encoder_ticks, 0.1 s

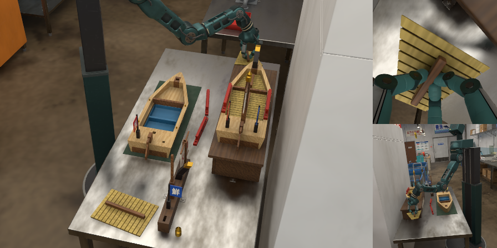R joints -12 37 72 -17 -73 -154, 631 82 132, 0 1 -100, -97 26 0, 4, tips 0 -19 152, 5 3 151, -6 3 148. Torso joints 727. Base. Camera -146 -1732 1294, 20 74 -64, 97 -23 2
1917,2470,2867,1854,1220,299,4,0,-19,152,5,3,151,-6,3,148,727,0,0,2048

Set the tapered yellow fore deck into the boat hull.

1916,2471,2869,1854,1215,298,28,0,12,133,-27,-16,120,21,-11,124,727,0,0,2048
